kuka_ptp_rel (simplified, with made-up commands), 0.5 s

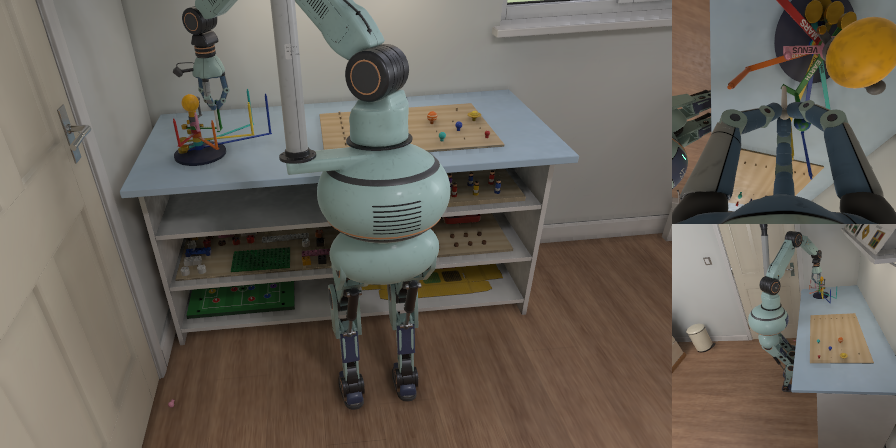R joints -50 37 86 -6 53 67, 359 434 964, 0 1 -100, 97 -24 0, 7, tips 0 -11 146, 11 6 146, -9 5 146. Torso joints 291. Base. Camera -1275 254 1536, 84 -9 -54, -14 -99 -5

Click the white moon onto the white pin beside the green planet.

PTP_REL {A1 0.45, A2 -1.23, A3 4.94, A4 0.20, A5 -6.78, A6 -0.28}
GRIP(2.8)
SET_thumb({thumb_x 0.0, thumb_y 2.7, thumb_z -1.9})
SET_index({index_x -3.1, index_y -1.9, index_z -2.6})
SET_middle({middle_x 2.4, middle_y -1.5, middle_z -3.0})
